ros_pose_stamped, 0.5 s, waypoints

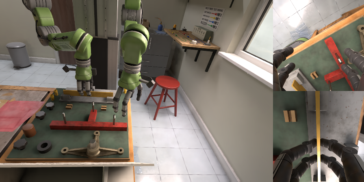R 275 -4 61, 0 0 -100, -100 -1 0, 0, tips 18 -7 146, 18 8 146, -18 8 146, -18 -7 146. L 419 195 122, 0 0 -100, 85 -53 0, 100, tips 18 58 147, 18 -58 147, -18 -58 147, -18 58 147. Base. Camera 872 153 487, -82 13 -55, 7 99 12
right_pose: {position: {x: 0.2747, y: -0.0041, z: 0.0606}, orientation: {x: -0.709, y: 0.705, z: -0.001, w: 0.002}}
right_gripper: {position: 0.0000}
right_thumb: {thumb_x: 0.0185, thumb_y: -0.0070, thumb_z: 0.1462}
right_index: {index_x: 0.0184, index_y: 0.0084, index_z: 0.1459}
right_middle: {middle_x: -0.0184, middle_y: 0.0081, middle_z: 0.1459}
right_ring: {ring_x: -0.0184, ring_y: -0.0074, ring_z: 0.1459}
left_pose: {position: {x: 0.4190, y: 0.1953, z: 0.1216}, orientation: {x: 0.873, y: 0.487, z: -0.002, w: 0.001}}
left_gripper: {position: 0.0998}
left_thumb: {thumb_x: 0.0184, thumb_y: 0.0582, thumb_z: 0.1468}
left_index: {index_x: 0.0184, index_y: -0.0576, index_z: 0.1468}
left_middle: {middle_x: -0.0184, middle_y: -0.0576, middle_z: 0.1468}
left_ring: {ring_x: -0.0184, ring_y: 0.0576, ring_z: 0.1468}
base: {forward: 0.0000, left: 0.0000, turn_left: 0.000}

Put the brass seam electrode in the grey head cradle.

right_pose: {position: {x: 0.2743, y: -0.0049, z: 0.0481}, orientation: {x: -0.709, y: 0.705, z: -0.001, w: 0.002}}
right_thumb: {thumb_x: 0.0184, thumb_y: 0.0167, thumb_z: 0.1322}
right_index: {index_x: 0.0184, index_y: -0.0263, index_z: 0.1230}
right_middle: {middle_x: -0.0184, middle_y: -0.0262, middle_z: 0.1230}
right_ring: {ring_x: -0.0184, ring_y: 0.0248, ring_z: 0.1257}
left_pose: {position: {x: 0.4188, y: 0.1958, z: 0.1224}, orientation: {x: 0.873, y: 0.487, z: -0.002, w: 0.001}}
left_gripper: {position: 0.1000}
left_thumb: {thumb_x: 0.0184, thumb_y: 0.0584, thumb_z: 0.1468}
left_index: {index_x: 0.0184, index_y: -0.0582, index_z: 0.1472}
left_middle: {middle_x: -0.0184, middle_y: -0.0582, middle_z: 0.1472}
left_ring: {ring_x: -0.0184, ring_y: 0.0582, ring_z: 0.1471}
base: {forward: 0.0001, left: -0.0001, turn_left: 0.000}
